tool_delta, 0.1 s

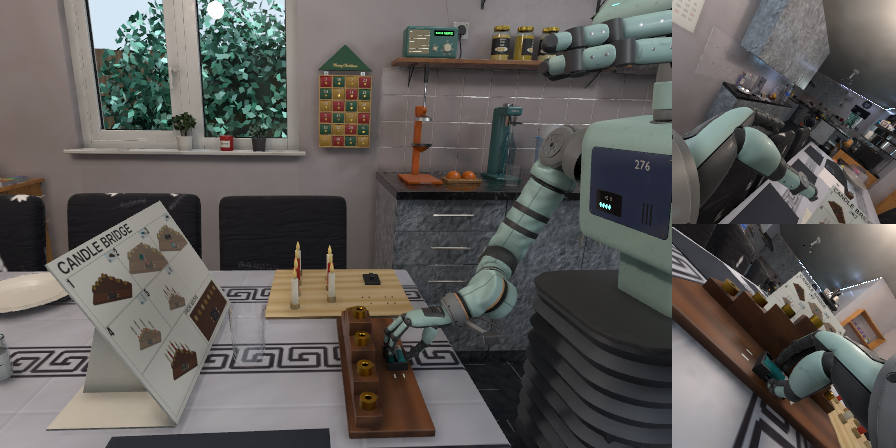R 128 432 683, -45 89 -1, -89 -45 -6, 21, tips 13 24 104, 19 58 105, 6 57 106. L 165 -40 324, -87 15 47, 48 4 88, 81, tips 13 10 103, 18 -89 104, 3 -89 105. Base. Camera 464, 0 26 97, 100 -2 0

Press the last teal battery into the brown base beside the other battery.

R500499500500500500506t500493501i501499500m500499500 L500500500
